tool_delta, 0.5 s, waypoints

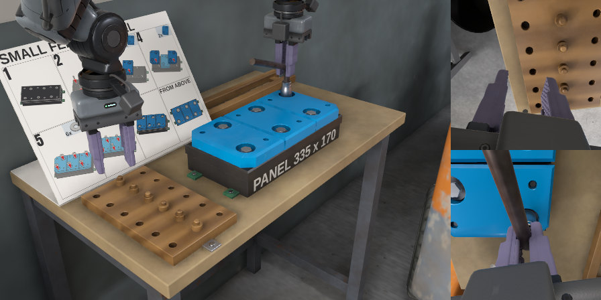R 132 382 1069, -1 100 -1, -85 0 53, 13. L -187 399 692, 0 100 0, 89 0 46, 40. Base. Camera 511, -1 48 88, 100 1 0

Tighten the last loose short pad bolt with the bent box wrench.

R509500500499484497517 L501501500 B500500500
